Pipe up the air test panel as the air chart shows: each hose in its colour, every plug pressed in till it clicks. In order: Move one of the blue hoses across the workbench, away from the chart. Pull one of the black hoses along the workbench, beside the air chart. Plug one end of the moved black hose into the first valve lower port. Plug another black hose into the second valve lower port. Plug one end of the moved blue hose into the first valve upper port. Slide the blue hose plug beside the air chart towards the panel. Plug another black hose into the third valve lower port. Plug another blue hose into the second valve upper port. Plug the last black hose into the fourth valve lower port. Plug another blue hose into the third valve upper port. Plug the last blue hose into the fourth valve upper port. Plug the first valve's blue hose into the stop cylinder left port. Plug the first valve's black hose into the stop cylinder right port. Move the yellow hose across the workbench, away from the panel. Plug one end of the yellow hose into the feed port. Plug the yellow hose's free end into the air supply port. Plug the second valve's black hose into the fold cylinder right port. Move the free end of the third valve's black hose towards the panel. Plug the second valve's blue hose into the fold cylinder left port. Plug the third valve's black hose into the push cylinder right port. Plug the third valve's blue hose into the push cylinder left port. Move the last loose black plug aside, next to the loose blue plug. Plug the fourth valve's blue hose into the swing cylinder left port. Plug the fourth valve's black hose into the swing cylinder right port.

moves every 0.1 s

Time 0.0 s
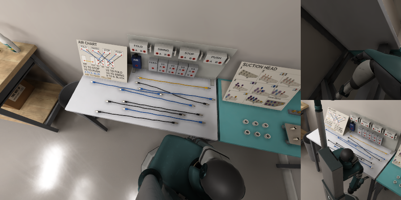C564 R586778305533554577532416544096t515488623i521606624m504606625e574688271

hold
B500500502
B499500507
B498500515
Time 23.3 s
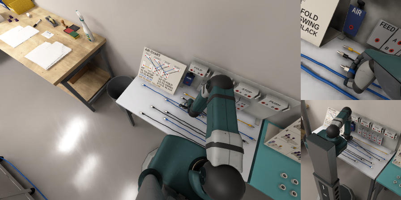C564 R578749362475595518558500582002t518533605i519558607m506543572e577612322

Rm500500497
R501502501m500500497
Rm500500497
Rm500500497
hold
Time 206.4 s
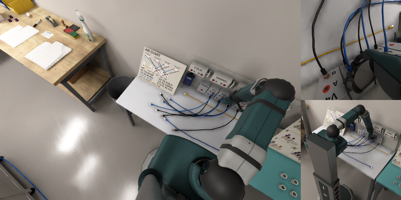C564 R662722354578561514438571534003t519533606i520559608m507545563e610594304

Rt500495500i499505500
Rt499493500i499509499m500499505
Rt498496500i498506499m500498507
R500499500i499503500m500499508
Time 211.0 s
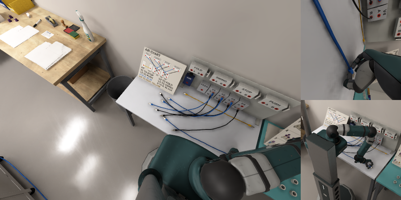C564 R654747258549579463560499580006t517532606i518563607m506543574e640620259

R499503499t501503500i501495500
R499502498t501497500i500498500
Rt501502498i501495498m500500499
Rt502508495i502491495m500500497
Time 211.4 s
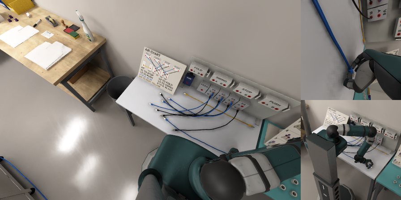C564 R654747258549579463560500580005t517532606i518561607m506543574e640619259

Rt502514493i502487493
Rm500500497
Ri502487494m500500497
Rt501512495m500500497
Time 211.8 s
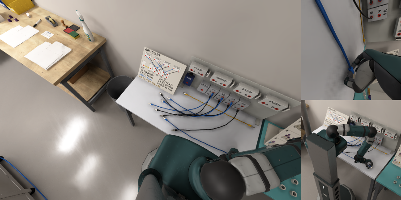C564 R654748257549579463560500580002t518535605i518560606m506543570e640620259

Rm500500497
R500502499m500500497
R500503499499499499500
Rm500500497
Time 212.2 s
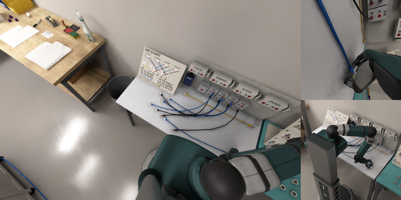C564 R654748258550578463560500580001t518535605i518560607m507543566e640620259

R500502499
R500501499
R500497500m500501498
R501492501500499500500
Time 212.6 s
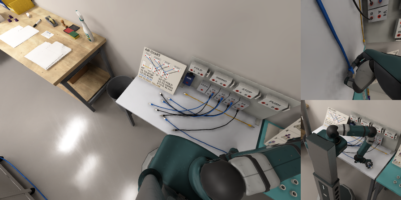C564 R654747258550578463560500580002t518535605i518559607m507544563e640620259

R502482504500498499500t501509495i502489494m500501499
R501472507499498500500t500505498i501493497m500501499
R502468512497495501500t500503498i501495497
R503470516494491502500t500504498
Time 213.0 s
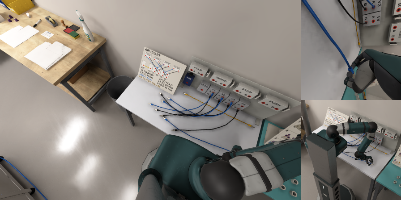C564 R654735262552577464555503584003t518534606i518559607m507545562e639609262

R504476522489485503500
R505482528484480504500t500506498i501494498m500500501
R506486532482476504500t500508497i501492497
R506487534482475504500t500510496i502491496
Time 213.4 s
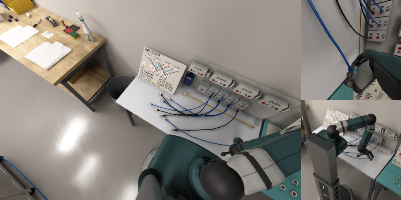C564 R657728273559572463527525593003t518535606i518559607m506545563e635594270

R505487536482475505500t500511495i502489495
R505488537482474504500t501512494i503488493
R505490539483473503500t501513493i502486492
R506491541483472503500
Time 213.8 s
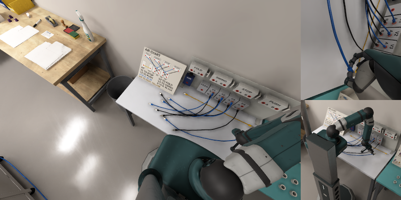C564 R660723289569566471489550586001t517535605i525557607m506545563e628584278

R506490543483471503500t502514493
R506489544484472503500
R506489545485472503500
R507489548486472503500
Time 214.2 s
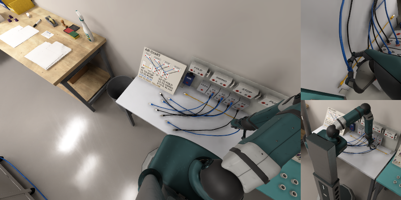C564 R663718308576564486455566561000t515536605i527556607m506545563e621579286

R508491548488475503500
R509494545490478502500t505513493i494487491
R511500539493484501500
R513507533496491501500
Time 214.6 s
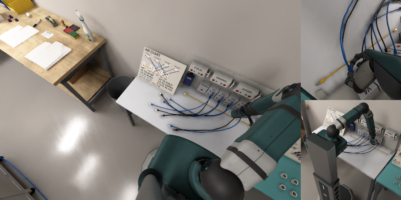C564 R668717326576565500440571537001t517536606i521558608m506545563e617581292

R513511528499496501500t505513493i499486491
R513512524500498500500t503512494i500488492
R510510518t502511495i500489493
R507507513t501507497i500493496m500500499
